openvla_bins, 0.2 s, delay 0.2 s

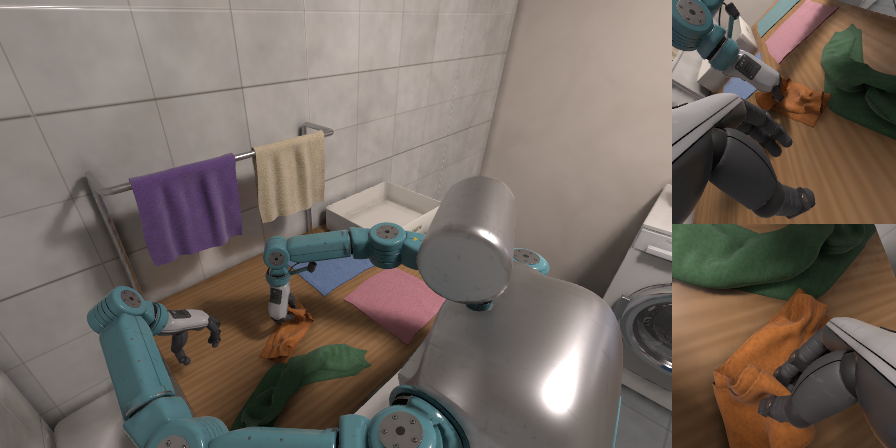R -131 261 964, 19 50 84, -30 85 -44, 7, tips 16 29 125, 21 51 126, 3 51 125. L -308 286 755, 2 86 52, -66 40 -64, 50, tips 15 -14 124, 21 -79 126, 4 -79 125. Base. Camera 762, -1 -86 -51

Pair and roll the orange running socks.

127 128 127 117 128 132 38 128 117 130 129 146 132 128 141 130 128 128 128 128 128 128 134 128 128 128 128 128 128 128 128 128 128 128 128
